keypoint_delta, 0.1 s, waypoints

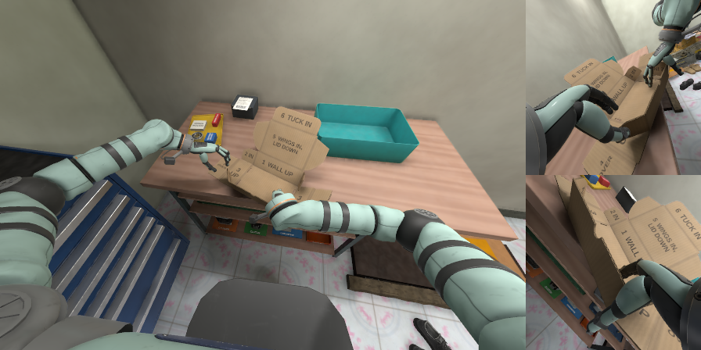R 40 555 281, 0 100 0, 6 0 100, 81, tips 13 -11 103, 18 88 105, 3 90 105. L -156 468 402, 34 92 -17, -89 27 -36, 36, tips 13 -16 104, 18 -63 105, 3 -66 105. Base. Head 6 46. Camera 1369, -1 79 61, 100 1 0

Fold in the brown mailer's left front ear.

R501508504500496491497504491t500501500i500500500m501500501 L494517520545474451545465482t500505500i500495500m500497500 B499500499 E496500
